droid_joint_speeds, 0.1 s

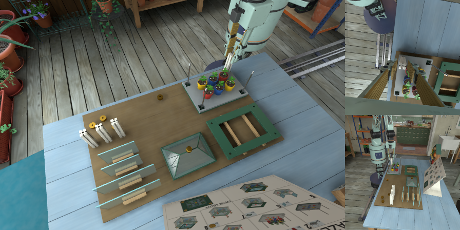R joints -14 30 135 0 15 40, 542 130 136, 0 0 -100, 43 90 0, 40. Torso joints 167. Base. Camera 1188 348 680, -38 -34 -86, -66 75 -1

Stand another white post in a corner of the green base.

[0.09, -0.30, -0.32, 0.00, 0.63, -0.10, 0.78, 0.000, 0.000, 0.000, 0.00]
